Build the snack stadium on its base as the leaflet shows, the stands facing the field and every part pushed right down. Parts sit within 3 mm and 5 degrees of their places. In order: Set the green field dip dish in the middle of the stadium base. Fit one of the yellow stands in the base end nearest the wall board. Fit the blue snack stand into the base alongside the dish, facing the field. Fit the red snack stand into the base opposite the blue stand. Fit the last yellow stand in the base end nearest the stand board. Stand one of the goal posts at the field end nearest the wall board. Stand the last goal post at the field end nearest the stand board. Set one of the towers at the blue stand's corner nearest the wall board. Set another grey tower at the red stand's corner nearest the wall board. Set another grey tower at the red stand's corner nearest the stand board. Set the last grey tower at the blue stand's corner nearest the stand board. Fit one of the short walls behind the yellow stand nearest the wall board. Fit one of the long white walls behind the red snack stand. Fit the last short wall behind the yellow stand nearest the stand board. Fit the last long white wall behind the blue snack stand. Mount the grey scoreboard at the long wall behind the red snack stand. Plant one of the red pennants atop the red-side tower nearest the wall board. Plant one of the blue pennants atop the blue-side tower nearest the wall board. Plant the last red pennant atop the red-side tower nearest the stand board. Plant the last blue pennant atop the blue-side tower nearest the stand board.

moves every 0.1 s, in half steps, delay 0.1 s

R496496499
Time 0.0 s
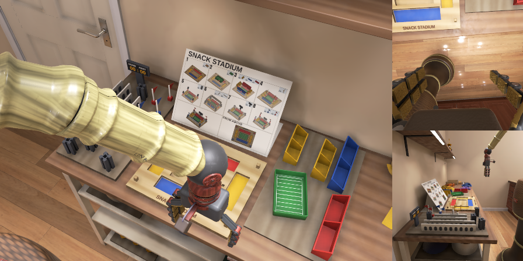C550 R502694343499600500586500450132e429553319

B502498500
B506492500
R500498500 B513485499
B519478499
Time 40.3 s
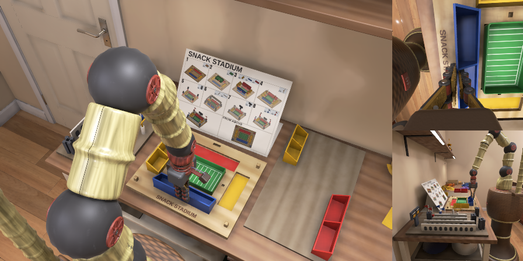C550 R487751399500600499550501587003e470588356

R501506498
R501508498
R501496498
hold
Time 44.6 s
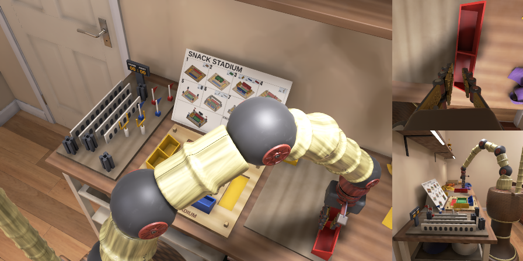C550 R600741368498600500591501459020e526604341

R529490494
R511492497501506498500
hold
R499496498
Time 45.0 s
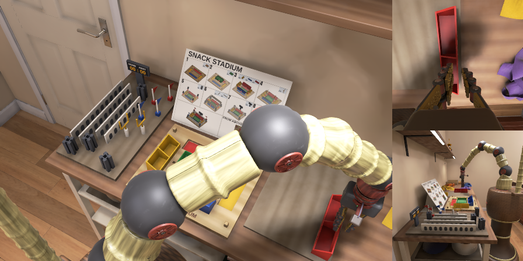C550 R606740367499600500587501451020e528605341

hold
hold
hold
hold
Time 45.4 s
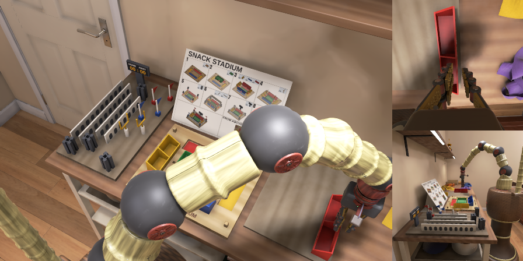C550 R606740367499600500587501451020e528605341

R494496500
R492496500
hold
hold
R498496499
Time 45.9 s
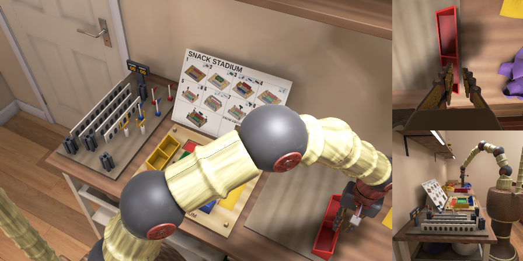C550 R606740367499600500587501451020e528605341

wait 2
R496500499
R496508501
R498524501
R498538499
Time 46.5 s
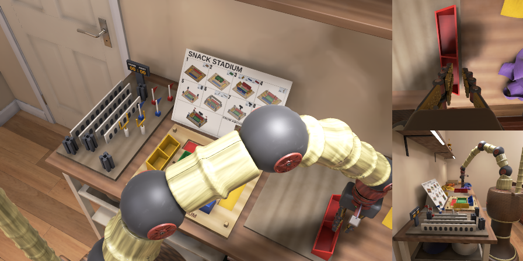C550 R605743367499600500587501451020e529606341

R499544498
R498536499501500498500
R496522499
R496508499
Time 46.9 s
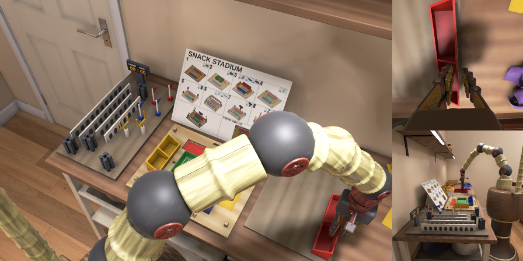C550 R606751367499600500587501451020e532610342

hold
hold
R498496499500500500480
hold
hold
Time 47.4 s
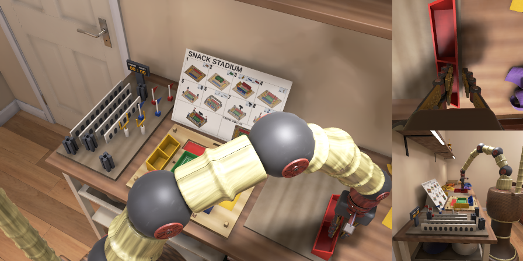C550 R605752367499600500587501451020e532611342

hold
hold
hold
hold
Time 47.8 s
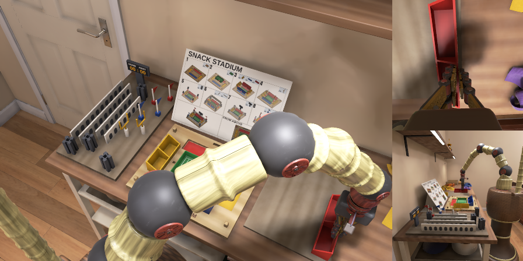C550 R606752367499600500587501451004e532611342

hold
hold
hold
R496474501500498500500
R490454505500496500500
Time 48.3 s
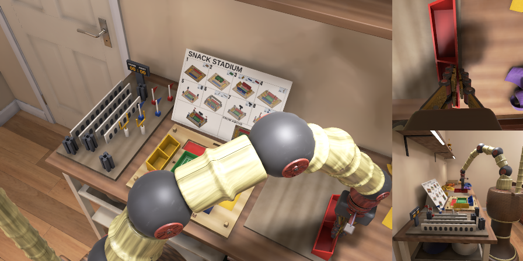C550 R605752367499600500587501451003e531610342

R480448517501492498500
R465458527500484500500
R449464543500476500500
R434468557500468500500
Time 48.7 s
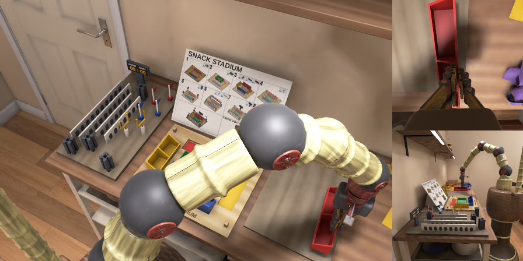C550 R601742372500600500591500459003e524603344

R420474570499462502500
R414476574499458502500
R412480575499458502500
R411482577502456501500
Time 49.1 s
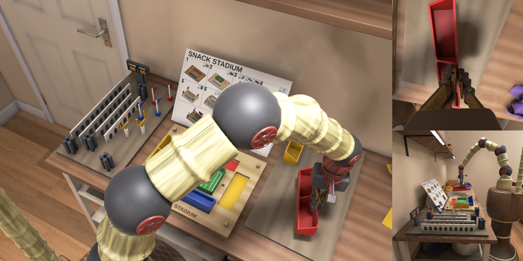C550 R584737387500600499599499487003e513597350

R411486577501456502500
R413488578501456502500
R413490578502456501500
R413492578502456501500
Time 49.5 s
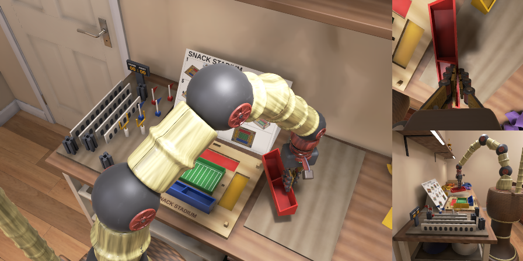C550 R566735405500600499598500520003e503594357

R411494577501456502500
R411496577501456502500
R413498578502456501500
R413500578502456501500
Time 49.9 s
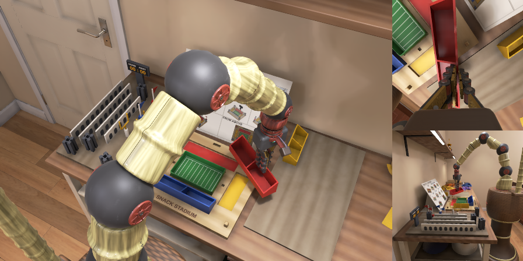C550 R548735422500600499586500551003e495594365

R413504578501456502500
R416508577501458502500
R421514572501460502500
R430518564502464501500
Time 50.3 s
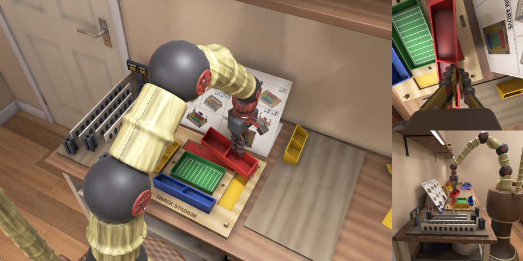C550 R529737439501600499566501575003e488597374

R445522548502472501500
R463524533503482503500
R482524518503490503500
R494524506502494501500
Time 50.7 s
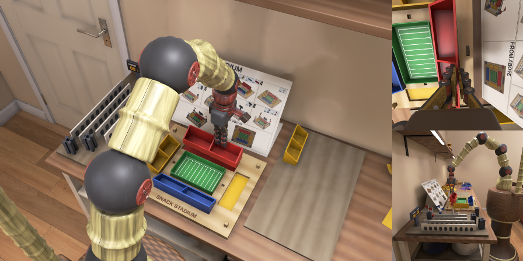C550 R519742449500600499551501586003e486601380

R498520501
R499516498
hold
R501500496
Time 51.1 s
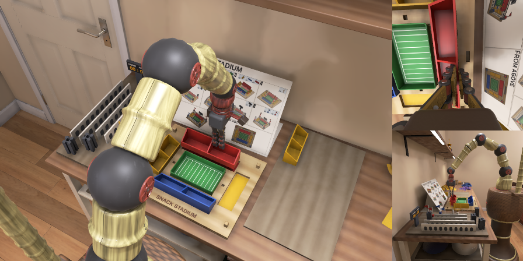C550 R518747450500600499549500587003e486603382

hold
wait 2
R501496498
R503496497
hold
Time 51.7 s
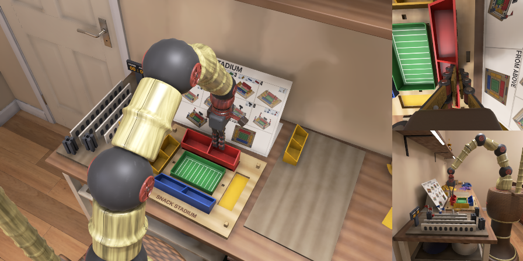C550 R518747450500600500549500587003e486603382

R503496497
hold
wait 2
R501498496
R501502496
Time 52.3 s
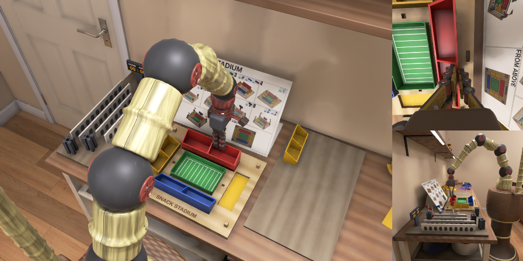C550 R519747450500600500549500587003e486603382

R501504496
R501506498
R501506498
R501506498
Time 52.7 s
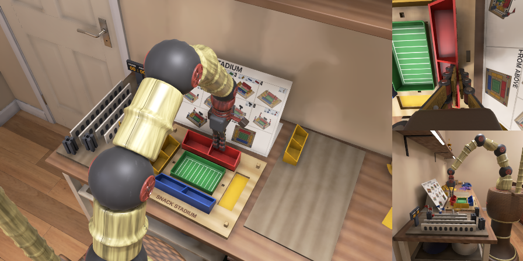C550 R519749450500600499549500587003e487604383

R501506496
R501506496
R499506496
R499504498
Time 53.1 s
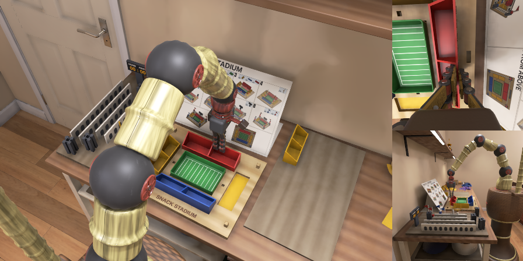C550 R519751450500600500549500587003e487605384

R501506498
R501506498
hold
hold
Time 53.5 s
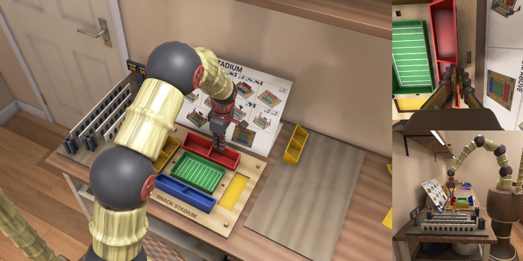C550 R519752450500600500549500587003e488606385

R501498498
hold
hold
hold
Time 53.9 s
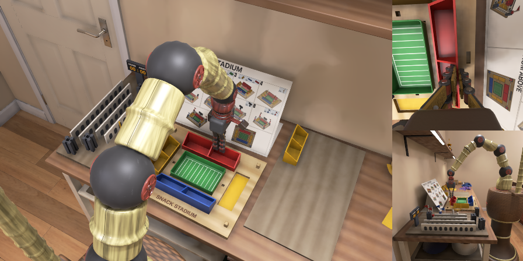C550 R519752450500600500549500587003e488606384

hold
hold
R501498496500500500510
R501498496500500500509
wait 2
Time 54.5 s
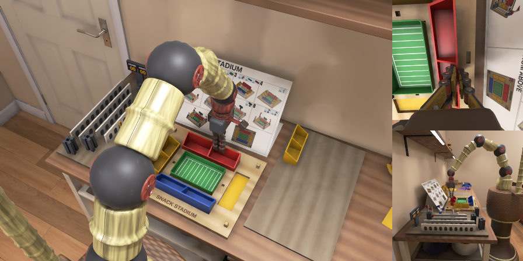C550 R519752450500600500549500587003e487606384

hold
hold
hold
hold
R499490496
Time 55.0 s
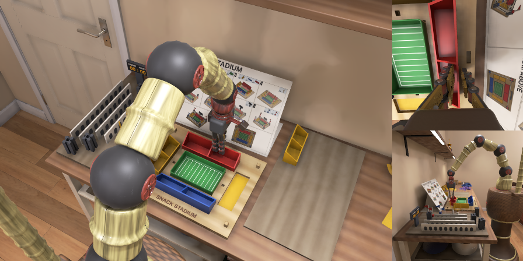C550 R519752450500600500549500587015e488606384

R499476496
R501462496
R505454497
R514454496500500500505
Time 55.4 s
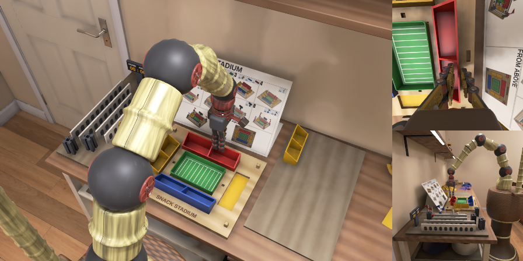C550 R519745450500600500549500587015e486602381

R528458490
R546464485
R568468483
R584474484500498500500
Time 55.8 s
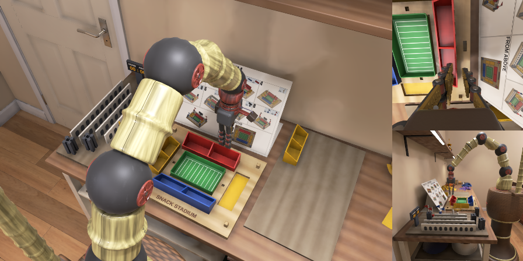C550 R529738447500600500549500587020e489599377

R597480484
R604486488500498500500
R606488495
R604492501498498499500
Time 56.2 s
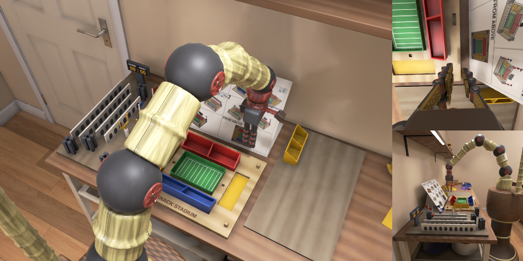C550 R550735445499600500548500588020e500603377

R604496509
R604502517501498498500
R602504523
R596506527
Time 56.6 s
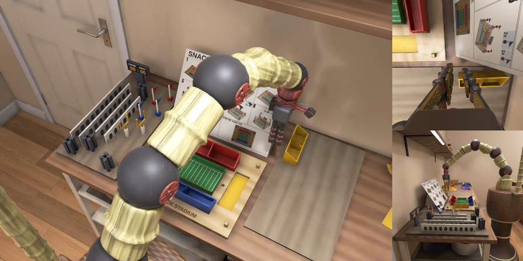C550 R573735448499600499547501588020e513613380

R587510529
R571512528501498498500
R549512523
R531508516
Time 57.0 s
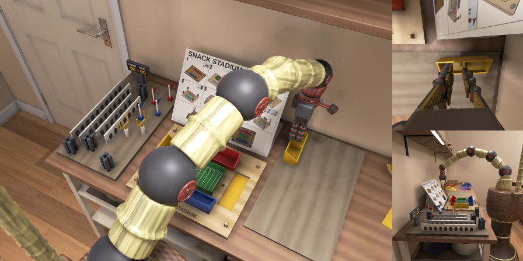C550 R589738454499600499546502589020e521623384

R515506507
R505502504
R500500500
R498498499
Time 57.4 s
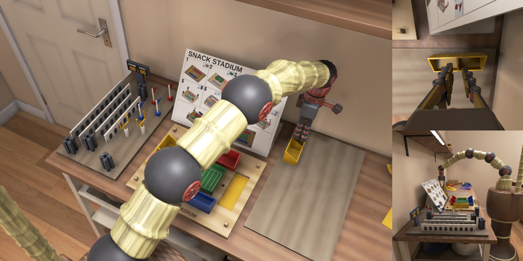C550 R592740455499600499546501589020e524629386

hold
hold
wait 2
R494496498
hold
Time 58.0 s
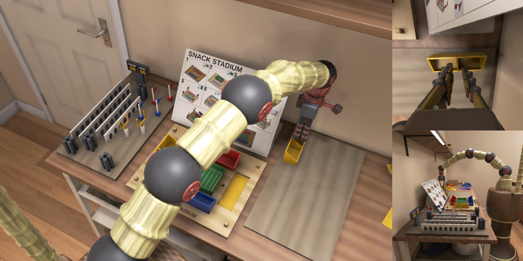C550 R592740455500600499546501589020e524629386

R494496498
hold
hold
R499500498
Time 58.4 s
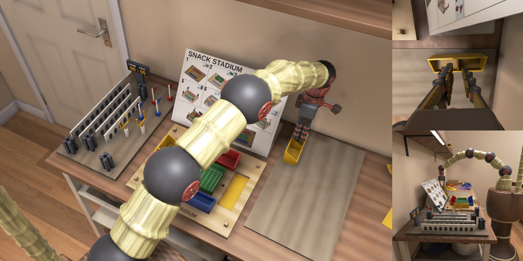C550 R592740455500600499546501589020e524628386

R499506498
R498522499
R498536499
R496546499
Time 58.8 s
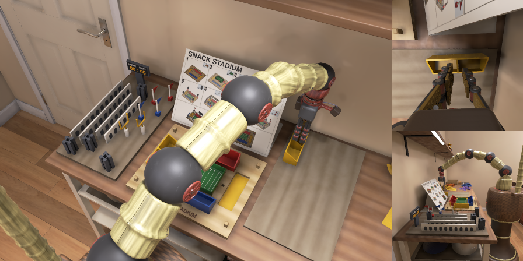C550 R592745455499600499546501589020e525631387

R499542498
R499526498
R497512497
hold
